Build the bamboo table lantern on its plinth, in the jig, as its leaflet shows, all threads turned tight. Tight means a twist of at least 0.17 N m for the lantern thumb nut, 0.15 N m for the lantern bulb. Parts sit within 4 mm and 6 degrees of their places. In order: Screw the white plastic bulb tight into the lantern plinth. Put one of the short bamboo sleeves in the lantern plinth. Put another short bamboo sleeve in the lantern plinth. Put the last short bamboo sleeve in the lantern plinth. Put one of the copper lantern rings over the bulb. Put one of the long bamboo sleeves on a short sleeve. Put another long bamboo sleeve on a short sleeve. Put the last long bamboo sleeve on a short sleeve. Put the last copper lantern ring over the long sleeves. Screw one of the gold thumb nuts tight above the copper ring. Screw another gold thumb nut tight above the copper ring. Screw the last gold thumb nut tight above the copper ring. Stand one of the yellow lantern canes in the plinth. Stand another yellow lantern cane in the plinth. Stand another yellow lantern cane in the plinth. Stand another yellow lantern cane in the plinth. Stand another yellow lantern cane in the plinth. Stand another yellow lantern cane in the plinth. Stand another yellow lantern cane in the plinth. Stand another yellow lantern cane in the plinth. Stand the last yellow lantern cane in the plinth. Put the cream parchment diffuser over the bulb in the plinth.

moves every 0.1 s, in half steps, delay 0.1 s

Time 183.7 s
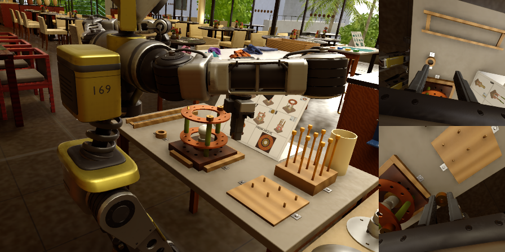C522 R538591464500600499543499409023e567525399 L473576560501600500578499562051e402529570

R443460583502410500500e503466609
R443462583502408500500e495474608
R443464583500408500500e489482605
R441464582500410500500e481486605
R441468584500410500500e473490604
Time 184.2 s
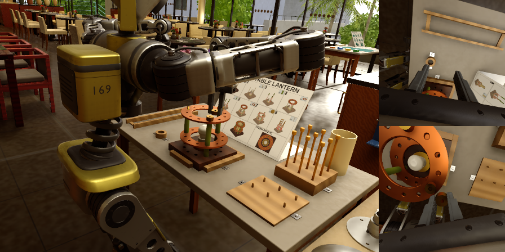C522 R523580486500600500596500472023e565519428 L473576560501600500578499562051e402529570

R441470584500410502500e465492599
R441474584500412500500
R441478582502420500500
R448490575502444500500
R458504560502468500500
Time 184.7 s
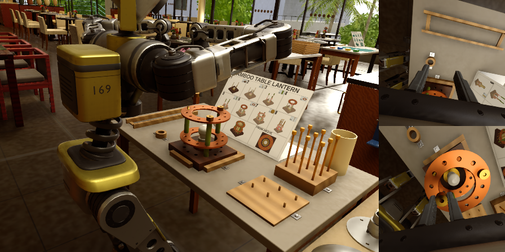C522 R507574508500600499590500543023e554518453 L473576560501600500578499562051e402529570

R476520536
R491528513502496500500
R500520502
hold
hold
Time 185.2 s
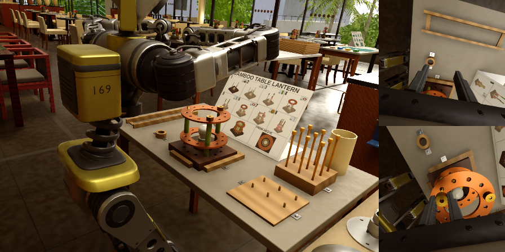C522 R504579512500600500587500549023e551521458 L473576560501600500578499562051e402529570

hold
R502520500
R502538498
R500540498
R500532500
R500526500
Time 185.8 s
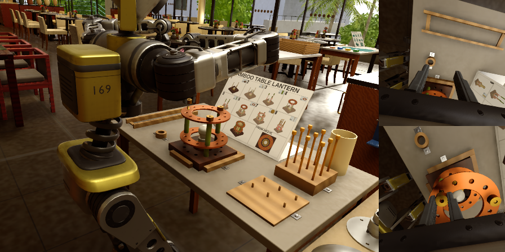C522 R504586512500600500587500548023e552525458 L473576560501600500578499562051e402529569

R500522500
R500514500
hold
hold
R500504500500548500500e498490500
